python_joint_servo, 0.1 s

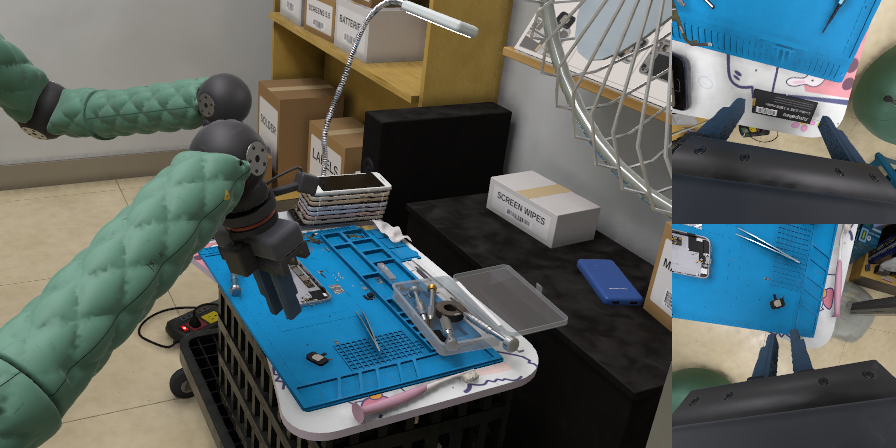R joints 37 40 -48 118 41 -95 12, 712 -173 105, 33 4 -94, 64 -74 20, 18. L joints 24 39 -35 116 47 -108 154, 635 243 32, 0 0 -100, -95 -33 0, 101. Torso joints 440. Base. Camera 645 -1005 618, 14 89 -43, 99 -12 6
right.servo_j([0.653, 0.700, -0.835, 2.056, 0.718, -1.656, 0.202])
right.gripper.move(0.018)
left.servo_j([0.415, 0.682, -0.614, 2.023, 0.829, -1.883, 2.696])
left.gripper.move(0.101)
torso.move(0.440)
base.move(0.000, 0.000, 0.000)

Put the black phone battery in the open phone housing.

left.servo_j([0.402, 0.681, -0.619, 2.012, 0.814, -1.862, 2.688])
